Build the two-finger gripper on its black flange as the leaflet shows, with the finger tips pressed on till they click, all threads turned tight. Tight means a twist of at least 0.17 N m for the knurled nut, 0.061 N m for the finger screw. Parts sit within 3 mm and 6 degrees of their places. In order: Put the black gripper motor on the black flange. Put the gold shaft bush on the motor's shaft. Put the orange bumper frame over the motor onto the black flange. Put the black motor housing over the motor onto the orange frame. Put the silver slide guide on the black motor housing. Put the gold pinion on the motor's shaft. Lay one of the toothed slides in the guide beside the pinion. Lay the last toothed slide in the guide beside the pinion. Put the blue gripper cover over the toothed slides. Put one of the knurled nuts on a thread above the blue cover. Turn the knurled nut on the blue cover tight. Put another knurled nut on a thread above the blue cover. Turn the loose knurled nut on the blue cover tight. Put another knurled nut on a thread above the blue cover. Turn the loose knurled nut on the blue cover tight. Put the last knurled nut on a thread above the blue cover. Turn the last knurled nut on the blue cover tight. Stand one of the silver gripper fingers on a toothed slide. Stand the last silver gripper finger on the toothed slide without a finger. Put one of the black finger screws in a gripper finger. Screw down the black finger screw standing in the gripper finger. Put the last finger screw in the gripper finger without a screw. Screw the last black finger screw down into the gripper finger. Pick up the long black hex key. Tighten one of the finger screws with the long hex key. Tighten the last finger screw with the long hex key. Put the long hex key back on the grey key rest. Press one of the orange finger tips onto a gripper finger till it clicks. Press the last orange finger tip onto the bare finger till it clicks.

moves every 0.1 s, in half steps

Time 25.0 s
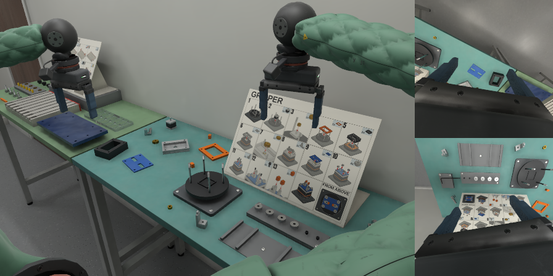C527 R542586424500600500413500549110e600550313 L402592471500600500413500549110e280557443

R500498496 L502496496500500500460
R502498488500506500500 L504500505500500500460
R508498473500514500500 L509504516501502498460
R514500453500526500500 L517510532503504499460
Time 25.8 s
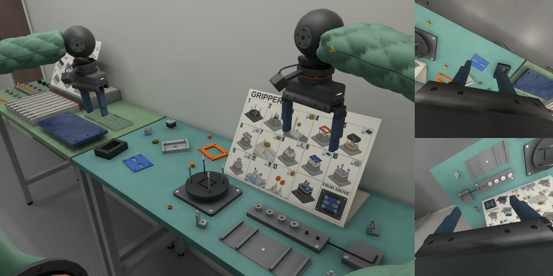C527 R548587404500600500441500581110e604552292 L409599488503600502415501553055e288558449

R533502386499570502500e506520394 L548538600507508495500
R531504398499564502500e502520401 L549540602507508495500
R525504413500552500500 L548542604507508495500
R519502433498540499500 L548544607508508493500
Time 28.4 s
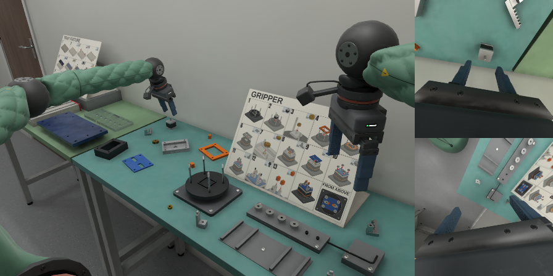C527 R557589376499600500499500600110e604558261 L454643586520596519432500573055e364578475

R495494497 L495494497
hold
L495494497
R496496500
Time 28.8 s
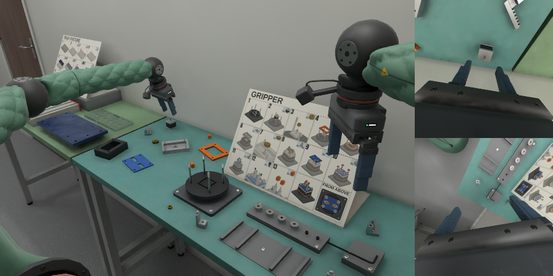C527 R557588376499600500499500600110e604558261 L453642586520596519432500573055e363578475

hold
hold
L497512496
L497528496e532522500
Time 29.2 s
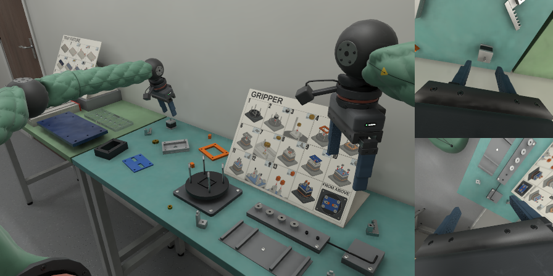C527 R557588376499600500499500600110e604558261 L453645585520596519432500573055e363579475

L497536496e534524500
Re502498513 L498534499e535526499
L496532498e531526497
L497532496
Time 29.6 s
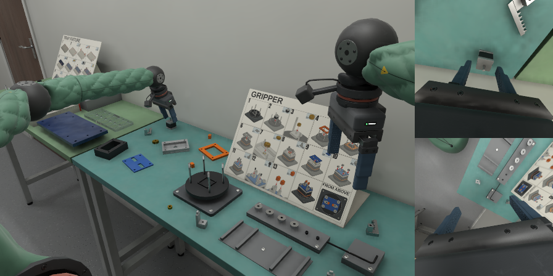C527 R557588376499600500499500600110e604557261 L453652585520596519432500573055e364581475

L497534496
L498524499
L496512498
hold
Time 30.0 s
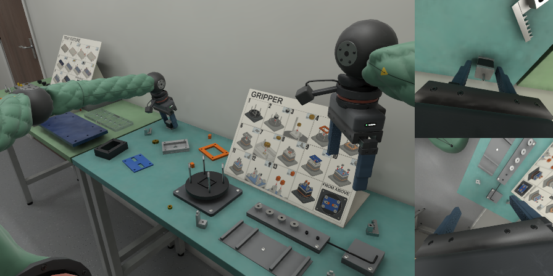C527 R557588376499600500499500600110e604558261 L453658585520596519432500573055e365584475

hold
L496496498501500498460
L496498498501500498460
L496498498500500500460
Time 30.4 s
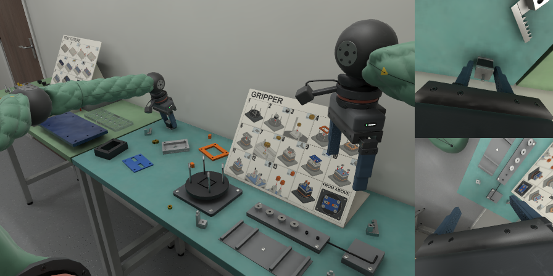C527 R557588376499600500499500600110e604558261 L453658585520596519432500573036e364585475

L499496497500500500460
L499496497500500500490
L496496498500500500490
L496496498500500500490
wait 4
L498488499
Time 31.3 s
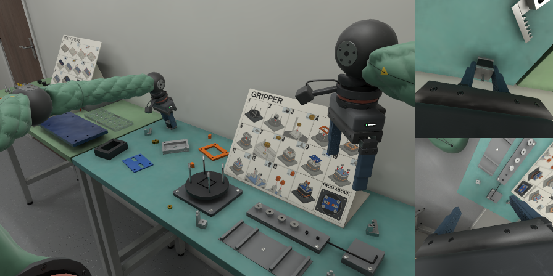C527 R557588376499600500499500600110e604558261 L453658585520596519432500573034e364585475

L497480496
L500470488
L504464477
L509458459
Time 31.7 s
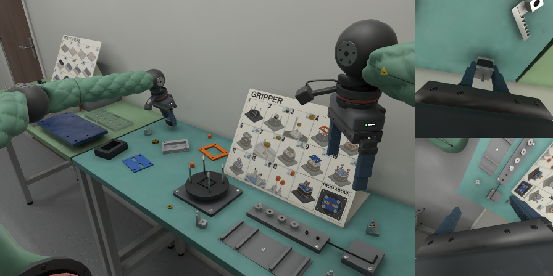C527 R557588376499600500499500600110e604558261 L453654584520596519432500573034e361582475

L514454441
L521458420e475478500
L526464403498498499500e470478500
L531466389e472476496
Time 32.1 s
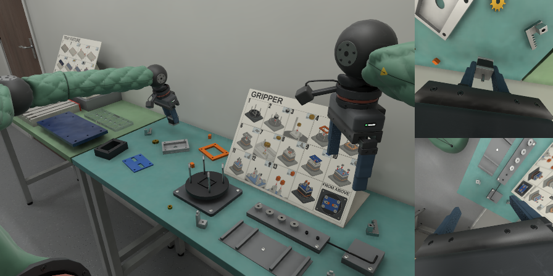C527 R557588376499600500499500600110e604558261 L459645567520596519431500573034e351576475

L533466381
L534468377
R498496499 L534466377498498499500
L534468377e500482500
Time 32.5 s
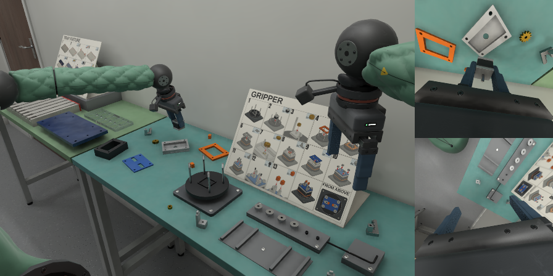C527 R557588376499600500499500600110e604558261 L467638541520596520431500572034e342570473

L534468380e504482500
L534468380e515480502
L534470377500498500500
L534468377
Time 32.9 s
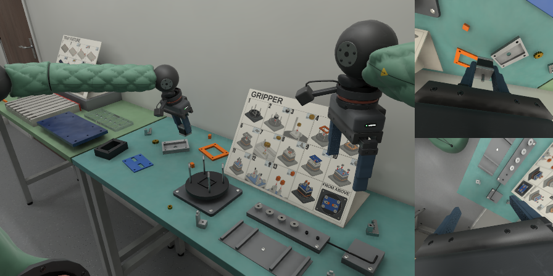C527 R557589376499600500499500600110e604558261 L474632516520596520430500571034e341565473

L535466378
L536468376497500501500e537482504
L534468380497498501500e541482504
L533468379e544480504
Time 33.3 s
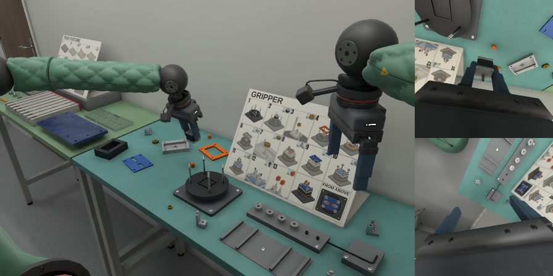C527 R557588376499600500499500600110e604557261 L483626490520596520429500570034e346560473

L531472382e548486504
L529478393e548488504
L524492411500498500500e548494504
L518512434e541506504
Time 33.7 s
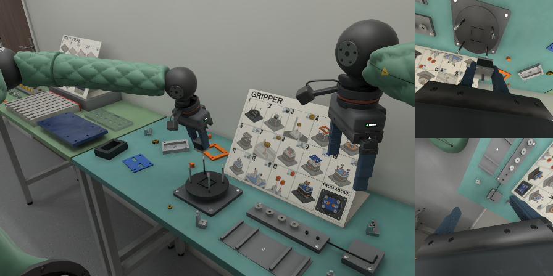C527 R557588376499600500499500600110e604557262 L489622469519596520429500570034e354556473

L511528451e537516504
L505546471e529528505
L502554485e522534505
L498554495e513534505
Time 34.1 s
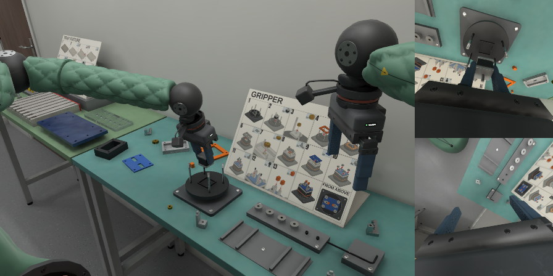C527 R557588376499600500499500600110e604557262 L492632460519596520428500570034e359560474

L496546498e511530504
L498534499e507526504
L498520499e512520502
Le511514501
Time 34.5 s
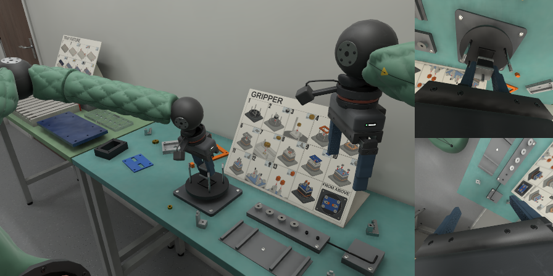C527 R557588376499600500499500600110e604558262 L492641460519596520428500570034e359565475

L496498500
hold
hold
L498496499
hold
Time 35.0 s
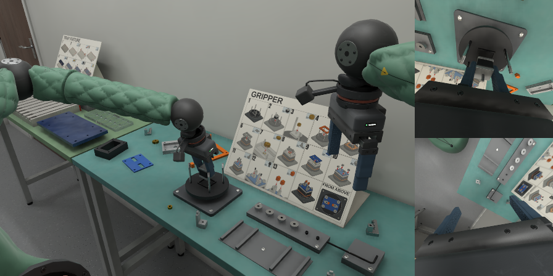C527 R557588376499600500499500600110e604558262 L492641460519596520428500570034e359565475

hold
L497496501
hold
L498496499
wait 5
L496506500
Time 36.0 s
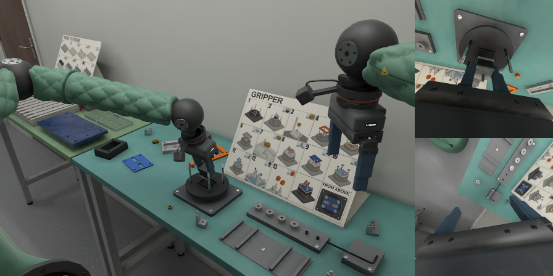C527 R557588376499600500499500600110e604558262 L492641460519596520428500570034e360565475

L496516500501500498500
L495518497
L495514497501500498500
L496510498
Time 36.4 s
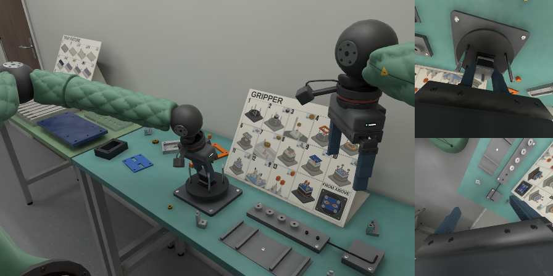C527 R557588376499600500499500600110e604558262 L491645460520596520428500570034e359567475

L498508499
L498504499
L498504499
hold
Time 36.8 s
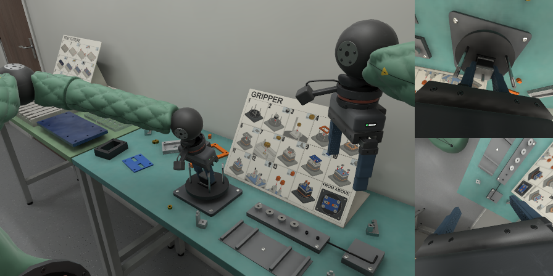C527 R557588376499600500499500600110e604558262 L492647460520596520428500570034e359569475

hold
L498498499500500500511
hold
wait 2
L496496500
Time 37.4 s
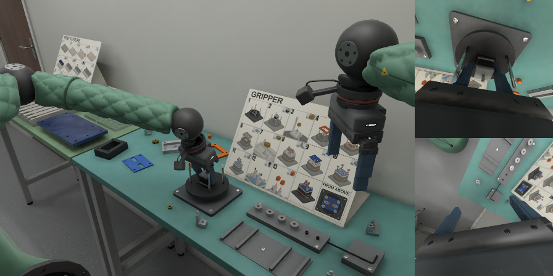C527 R557588376499600500499500600110e604558262 L492647460520596520428500570045e360569475

L496488500e504494500
L498476499
L498462499
L496450498
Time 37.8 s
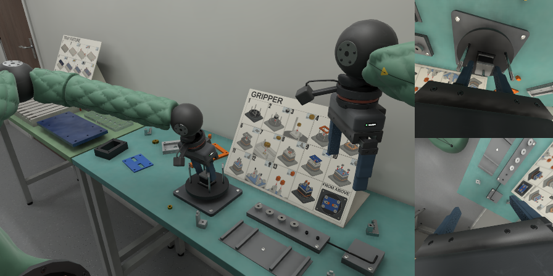C527 R557588376499600500499500600110e604558262 L492643460520596520428500570045e359566475

L498436499
L496432498e499468497
L485440494499500502500
L471454486495498504485
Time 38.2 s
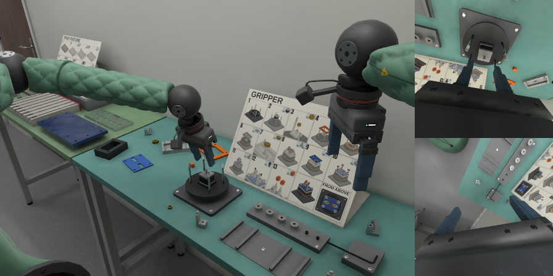C527 R557588376499600500499500600110e604558262 L491631460520596520428500570045e357559474

L455478478491496509500
L440500472487494511500
L425524466483494514500e466514500
L418542459482494515500e466524500
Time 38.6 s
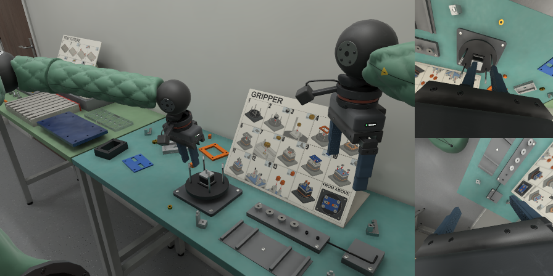C527 R557588376499600500499500600110e604558262 L481628455513598514426500567030e350559473

L421554461482494515500e470530500
L432560467486494513500e475534500
L452560476490496510500e483534502
L468560484492498507500e499536502
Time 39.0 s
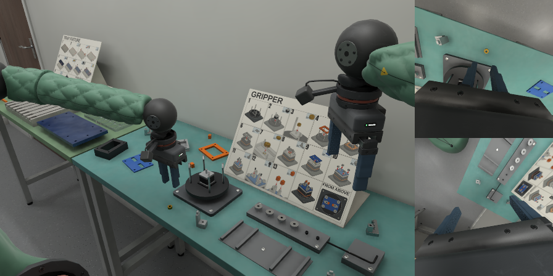C527 R557588376499600500499500600110e604558262 L465642447502600502423500564030e343564473

L482552490
L493542496
L496534498
L498522499
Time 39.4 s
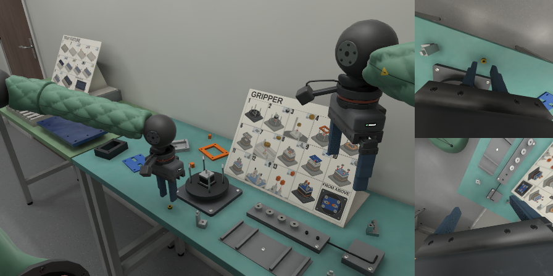C527 R557588376499600500499500600110e604558262 L463653445500600500423500564030e342570473

L497508501
hold
hold
L498498499
L498500499
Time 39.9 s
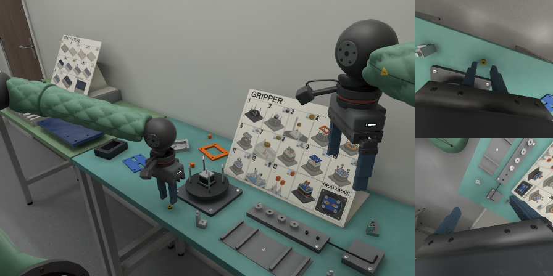C527 R557588376499600500499500600110e604558262 L463654446500600500423500564030e342571473

L498512499
L496526498
L496530498
L496524498
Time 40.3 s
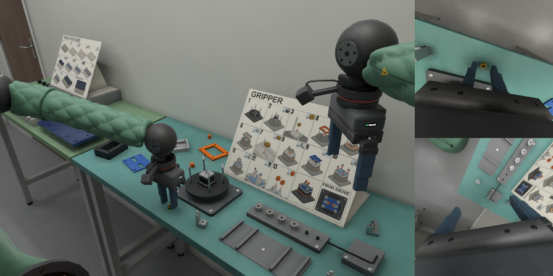C527 R557588376499600500499500600110e604558262 L463659445500600500423501564030e343574473

L498512499e515504502
Le511502501
hold
L496498498500500500470
